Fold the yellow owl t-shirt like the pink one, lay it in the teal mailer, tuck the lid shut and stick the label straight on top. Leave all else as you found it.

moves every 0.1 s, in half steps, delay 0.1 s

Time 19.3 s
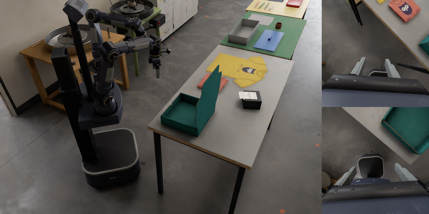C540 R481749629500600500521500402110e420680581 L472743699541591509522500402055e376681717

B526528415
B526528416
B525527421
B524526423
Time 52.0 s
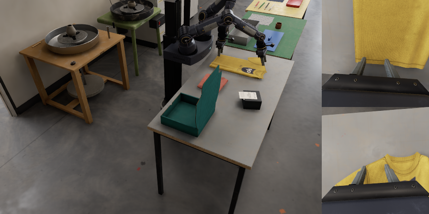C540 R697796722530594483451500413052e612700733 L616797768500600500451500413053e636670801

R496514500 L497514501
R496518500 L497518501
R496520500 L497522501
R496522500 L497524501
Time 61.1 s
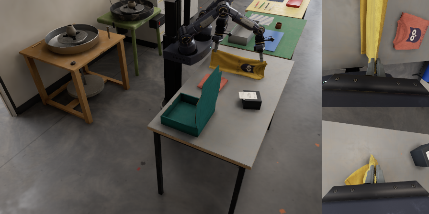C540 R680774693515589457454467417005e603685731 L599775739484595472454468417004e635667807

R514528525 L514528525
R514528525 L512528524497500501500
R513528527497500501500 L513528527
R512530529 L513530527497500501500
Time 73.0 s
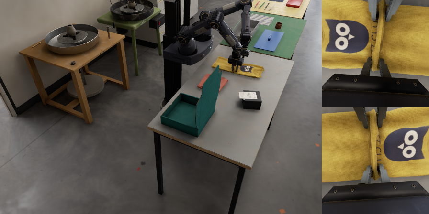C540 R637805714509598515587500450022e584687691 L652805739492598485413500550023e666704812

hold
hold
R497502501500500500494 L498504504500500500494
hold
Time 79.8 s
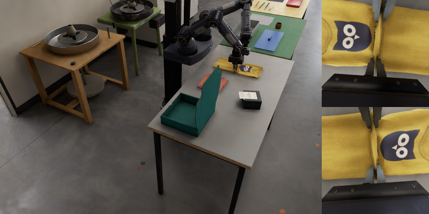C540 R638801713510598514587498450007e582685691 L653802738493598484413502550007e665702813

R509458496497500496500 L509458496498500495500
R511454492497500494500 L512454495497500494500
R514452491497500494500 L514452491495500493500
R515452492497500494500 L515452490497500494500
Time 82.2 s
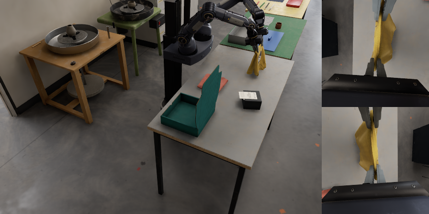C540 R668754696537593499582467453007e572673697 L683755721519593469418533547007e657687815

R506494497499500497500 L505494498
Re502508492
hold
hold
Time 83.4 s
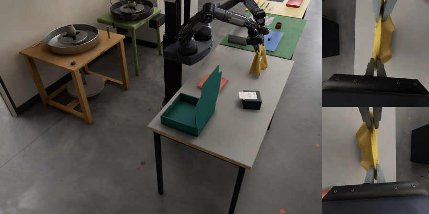C540 R669754696538592499581466453007e572673696 L684754720520593468419534547007e657687815

hold
hold
hold
hold
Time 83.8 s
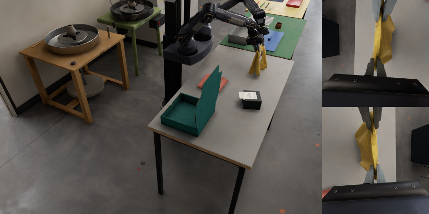C540 R669754696538592499581466453007e572673696 L684754720520593468419534547007e657687815

hold
hold
hold
hold
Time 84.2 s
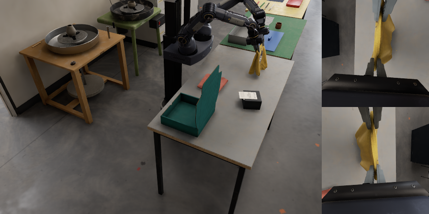C540 R669754696538592499581466453007e572673696 L684754720520593468419534547007e657687815

hold
hold
L496500503
R496502503498500499500 L495502504498500499500
R493506505497500496500 L493506505497500496500
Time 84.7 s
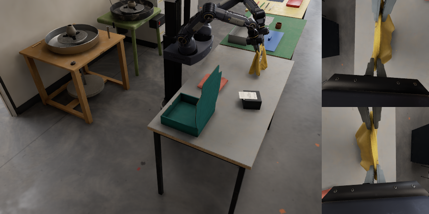C540 R669754696538592498581466453007e572674696 L684754720520593468419534547007e657687815

R489510508497500494500 L489510508497500494500
R484512509497500494500 L484514509497500494500
R481516510495500493500 L483516511495500493500
R477520513494500490500 L479520514493500492500
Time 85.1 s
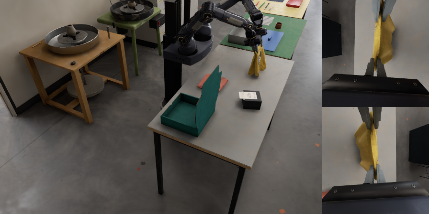C540 R667756697541591496580462454007e570672697 L682757721524591466420538546007e656686817

R473520517494500490500 L473520517494500490500
R467520519494500490500 L467518519494500490500
R466516521494500490500 L465516520494500490500
R463516523496500491500 L463514523496500491500
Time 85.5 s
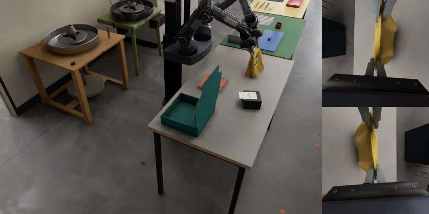C540 R661761700548588493577454456007e567668700 L676761725530588462423546545007e653682819

R462512525497500494500 L460512524497500494500e486484509
R460510524497500494500 L460512524497500494500e488484510
R460512524495500493500 L462512525495500493500
R460512524495500493500 L461512522495500493500
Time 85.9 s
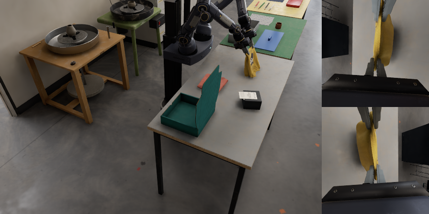C540 R653764705552585490574449457007e563664705 L668764729535585460426551543007e650678822

R462514525497500494500 L461514522497500494500
R463518523497500496500 L461516522498500495500
R463522523 L464518521
R469522520498500499500 L470516518499500497500
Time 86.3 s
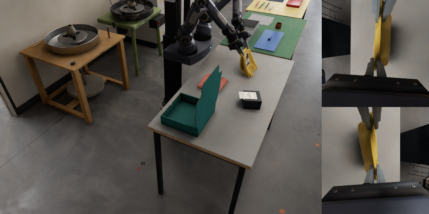C540 R645767709555582488573445458007e562659715 L660768734538582458428555542007e646674822

R474518515 L475516516
R476514515 L478514515498500499500
R476512512499502497500 L476514515498500499500
R470518513497500496500e536518603 L471520516499500497500
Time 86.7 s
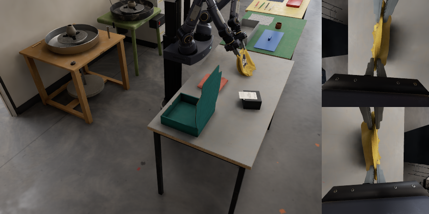C540 R640771713556582488572445459007e568657736 L655771737539582457428556541007e646674821

R468524517497500496500e536524594 L465526518499500497500
R467528519e534528577 L465528518
R468530517 L468530517
R468532517 L470532518
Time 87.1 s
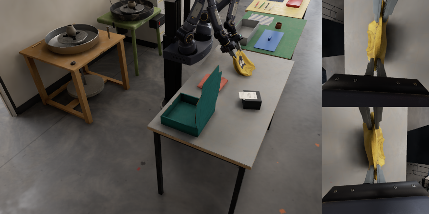C540 R634777716557581487571443459007e574661755 L649777740540581457429557541007e647675819

R470532518 L470532518
R468534517 L470534518
R471536516 L471536516
R472538514 L471536516
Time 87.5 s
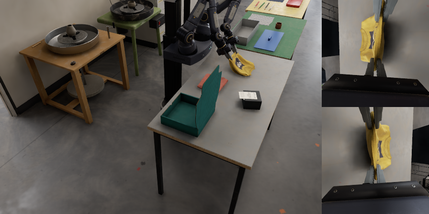C540 R628783719557581487571443459007e581668765 L643783744540581457429557541007e651680814

R472538514 L472536514
R474536515 L475536514
R475536514e537552533 L475538514
R478536511 L477536513
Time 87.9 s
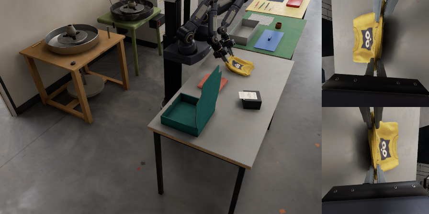C540 R622792723557581487571443459007e589677772 L637792747540581457429557541007e655687808

R481532510 L481532510
R484528509 L484530509
R485524508 L487524507
R488520505 L490518506
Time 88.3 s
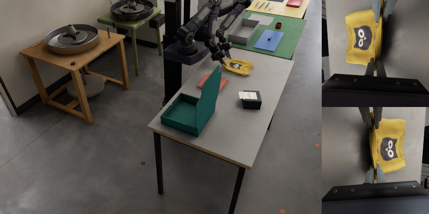C540 R619799725557581487571443459007e595687777 L634799749540581457429557541007e659696801

R491514504 L491514504
R495508502 L494508503
R497504501 L496504500
hold
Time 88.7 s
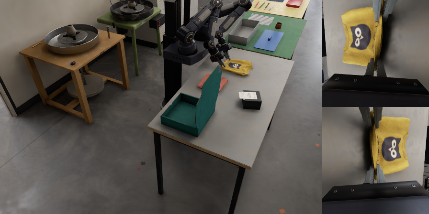C540 R618801725557581487571443459007e598692779 L633802750540581457429557541007e660700799

hold
R497498501
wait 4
R497500501501500498513 L499498502498500499513
R497498501 L497498501
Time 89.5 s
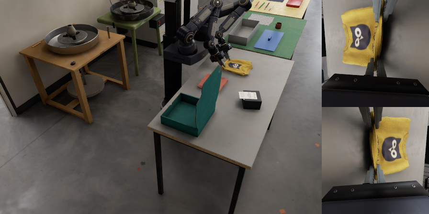C540 R618801725557581487571443459007e598692779 L633802750540581457429557541007e660700799

R497498501500500500523 L496498503500500500523
R496496503 L495496502502500501500
R493494505501500503531 L491494504503500504509
R488492505503500506500 L488492505504500505500
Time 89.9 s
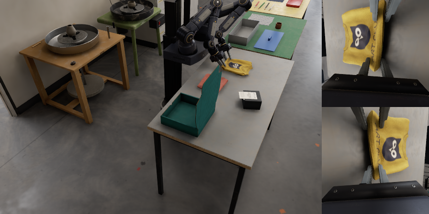C540 R617801726557581487571443459025e598692779 L632801750539581457429557541037e660700799

R486492506504500509510 L487492507505500507504
R482492508508500511500 L484492509508500511500
R481492510509500514504 L483492511509500514504
R480490512511500517500 L478490511510500519500
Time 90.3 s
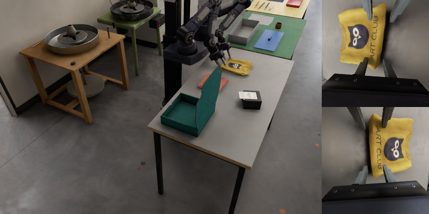C540 R614800727551585491575450457046e595686775 L629800752534585461425550544046e659696801

R480488512512500520500 L478488511512500520500
R480484512512500520500e456432429 L481484510512500520500
R481480510512500520500e450434416 L482480508512500520500
R486480509510500519500 L487480507509500516500
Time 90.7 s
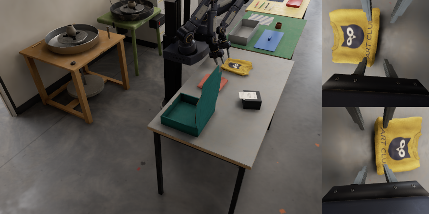C540 R610797730539592498581465453046e588672763 L625797754521592468419535547046e656689807

R494482503509500514500 L492482502507500513500
R490488506509500514500e463468408 L497486501508500511500
R491488504509500514500e462476402 L499486502508500511500
R508480498e466482432 L499484502508500511500
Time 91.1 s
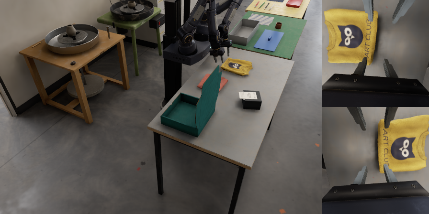C540 R608794731528596505584478451046e578663744 L624794755512596474416524549046e653683812

R513476493505500507500e480490503 L501480498507500513500
R505476496507500513500e497498560 L504476497508500515500
R499478497508500518500e508504574 L506474497508500515500
R507476495508500518500e514510559 L510474494509500514500
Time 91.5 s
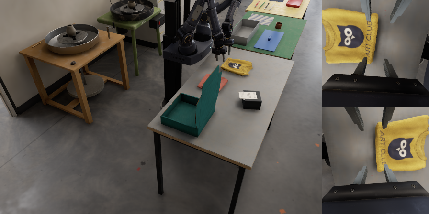C540 R610789730521597509586486450046e573660741 L625789754502598479414513549046e652681817

R513474489509500516500 L515476490510500515500
R516478486507500513500 L517480489509500514500
R516486488504500509500 L517486489506500510500
R510492494 L510492494
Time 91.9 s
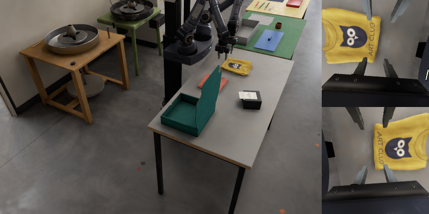C540 R614784728510598514587498450046e576662750 L629785752492599485413501550046e655683822

hold
hold
hold
L502498501500498500500
L506498501500494500500
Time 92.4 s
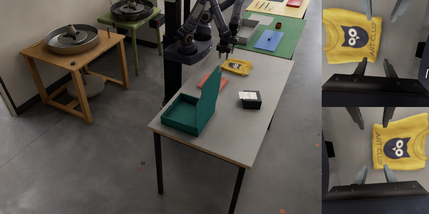C540 R615784727509598515587500450046e577662751 L629784752491599485413500550046e656684823

L515498501502490501500
L521500502502484501500
L529500504504478502500
L536500505504472502500
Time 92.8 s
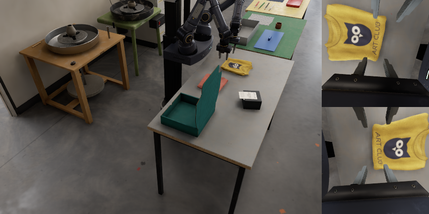C540 R615784727509598515587499450046e577662751 L633784752492599486410499544046e656684824

L543500505504468502500
L546500504505466503500
L544502503505466503500
L544502503505464503500
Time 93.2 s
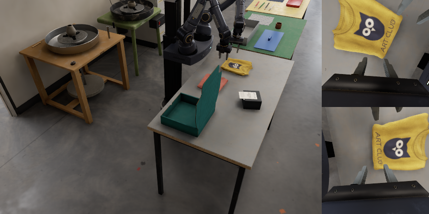C540 R615784727509598515587499450046e577662751 L640784753493599486403496526046e655684826

L542502502506464501500
L540500501506464501500
L538502500505464503500
L537502499504466502500
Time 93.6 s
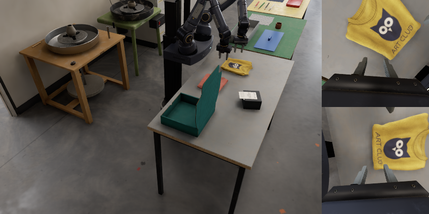C540 R615784727509598515587499450046e577662751 L651785753494599489400494496046e655684825

L535502498504466500500
L533500497504464500500
L533502497504464500500
L533504497504466500500e506510492
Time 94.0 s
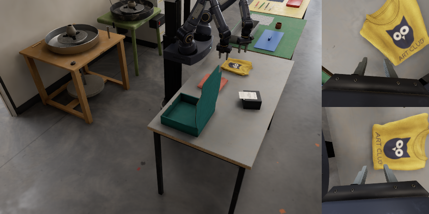C540 R615784727509598515587499450046e577662751 L659786753495599491405493471046e656684824

L531504496504466500500
L531506496504464502500
L529506497503464499500
L527506496503464499500
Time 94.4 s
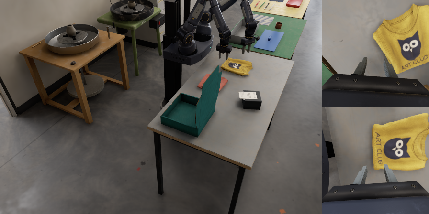C540 R615784727509598515587499450046e577663751 L666787752496600493416493447046e657686821

L527506496504464500500
L527508496504466500500
L522508496503468499500
L519506494503470499500
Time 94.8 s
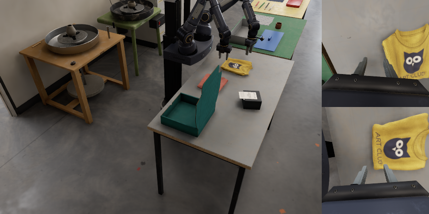C540 R615784727509598515587499450046e577663751 L672789752498600495432495427046e657687818

L516504495502474501500
L511504497502480501500
L507502499501488498500
L503500499501494498500
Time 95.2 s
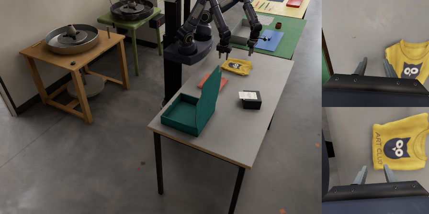C540 R615784727509598515587499450046e577663751 L676790751498600497447496415046e657688815

hold
L500500500500498500500
hold
hold
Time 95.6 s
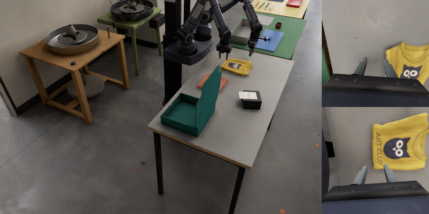C540 R615784727509598515587499450046e577663751 L677790751498600497450497413046e657688815

hold
R503500499
R517500498500502496500
R536502492499506488500
R556500485497512480500
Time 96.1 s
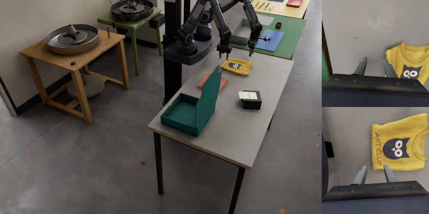C540 R616784727510598515586499449046e578663751 L677791751498600497450496413046e657688815

R571500477496518473500
R585496468495522470500
R593492457495526468500
R598490444491532466500
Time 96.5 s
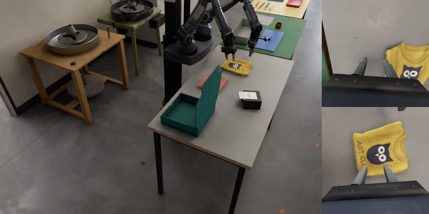C540 R631784722528595510578483440046e580664746 L677791751498600497450496413046e657688815

R595486428490542468500
R581484416491548470500
R565484408491552475500e513512434 L497498501
R547488400493558483500e509514432
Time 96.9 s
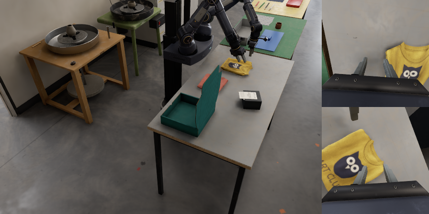C540 R651782708550587493552464423046e584666736 L677791751498600497450496413046e657688815

R524494400498564490500e506518433
R503502406504566497500e504520434
R481512422508564506500
R465520438514562512500
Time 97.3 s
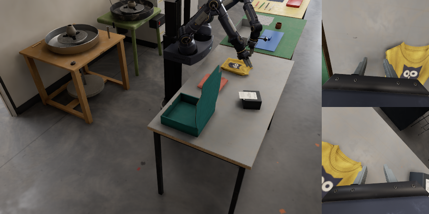C540 R657782688548583470511460409046e586670722 L677791751498600497450496413046e657688815

R455524462523556517500e495522441
R452522483529550518500
R453520502533544520500
R459514517535538519500
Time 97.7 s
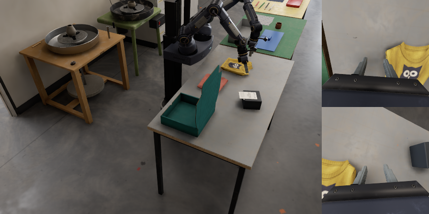C540 R649787679524592468476473407046e584674709 L677791751498600497450496413046e657688815

R467508528536532517500
R474502531535524512500
R480498533531518510500
R486494526526512507500
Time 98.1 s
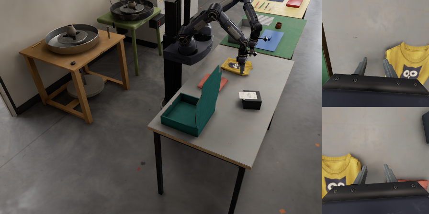C540 R643789683507599486458490410046e581677700 L677791751498600497450496413046e657688815

R491494520520508506500
R495496513510504503500
R498498508504502500500
hold
